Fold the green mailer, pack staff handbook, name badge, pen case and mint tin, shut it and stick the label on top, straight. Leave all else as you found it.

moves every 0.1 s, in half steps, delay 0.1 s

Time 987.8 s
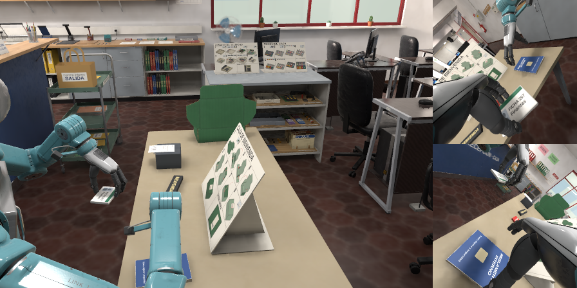C523 R462658442500600502478498598096t515476617i521618617m504618619e473623347 L416643489500600500402500520053t515494624i522425626m504426625e340636522

hold
R497534503t500501500i500498500m500499500
R495566504
R495580504i500499500
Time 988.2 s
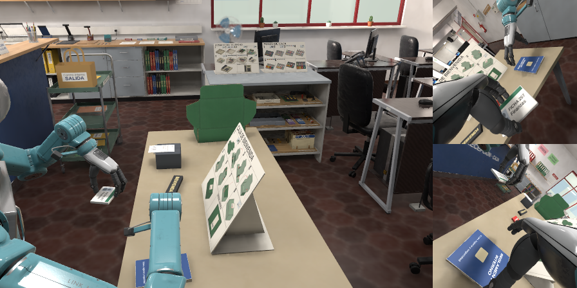C523 R462661442500600502478498598096t515477617i521617618m504618619e473624347 L416643489500600500402500520053t515494624i522425626m504426625e340636522

R498572501
R498558501
R500540500
R500522500
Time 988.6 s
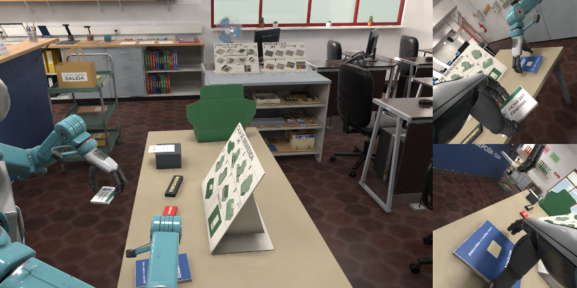C523 R462676442500600502478498598096t515478617i521616618m504617618e470630347 L416643489500600500402500520053t515494624i522425626m504426625e340636522

hold
hold
hold
Rt500504503i500497503m500496503
hold
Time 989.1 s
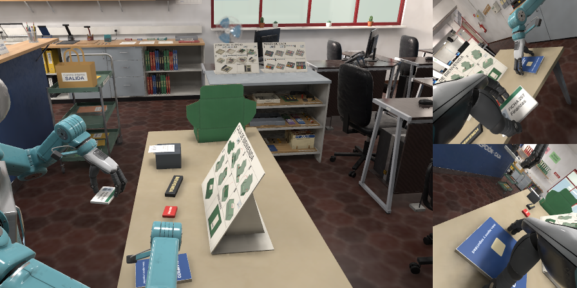C523 R462679442500600502478498598096t515478617i521616618m504617618e469631347 L416643489500600500402500520053t515494624i522425626m504426625e340636522

Ri500495503m500496503
Ri500492504m500495503
Rt500502501i500493504m500495503
Ri500494503m500495503
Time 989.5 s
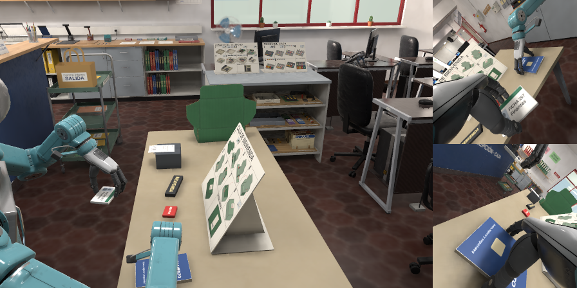C523 R462679442500600502478498598096t515481620i521611621m504612622e469631347 L416643489500600500402500520053t515494624i522425626m504426625e340636522

Rt500505503i500494502m500494502
Ri500498501m500493502
Rt500505502m500493501
Rt500501500
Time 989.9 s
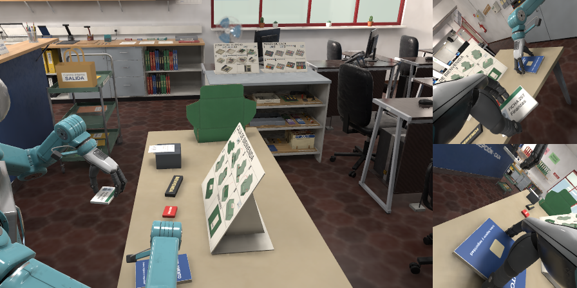C523 R462678443500600503478497598096t515483621i521604625m504608625e469631347 L416643489500600500402500520053t515494624i522425626m504426625e340636522

Ri500501500
hold
hold
Ri500501500
Rt500505501i500499500m500501500
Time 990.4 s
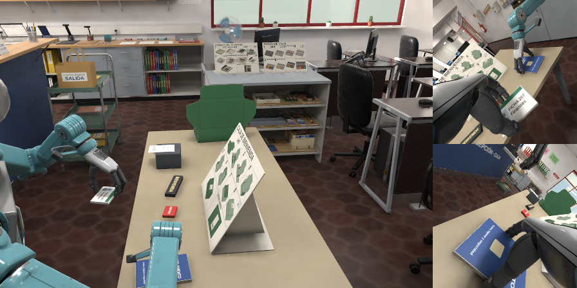C523 R462678443500600503478497598096t515483621i521605624m504606624e469631347 L416643489500600500402500520053t515494624i522425626m504426625e340636522

Rt500509502i500497501m500499500
Rt500512504i500495502m500498501
Rt500510503i500495502m500496501
R500500500i500494502
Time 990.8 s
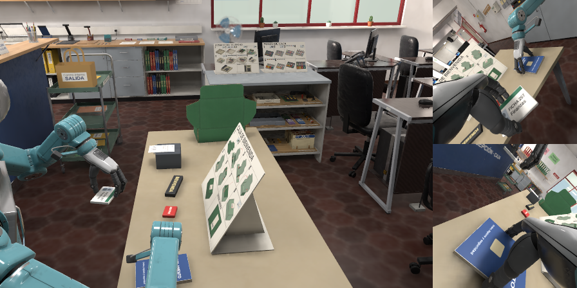C523 R462678443500600503478497598096t515486622i521605625m504607624e469631346 L416643489500600500402500520053t515494624i522425626m504426625e340636522

R500492500
R500478500i500493502
R500456500
R499438498
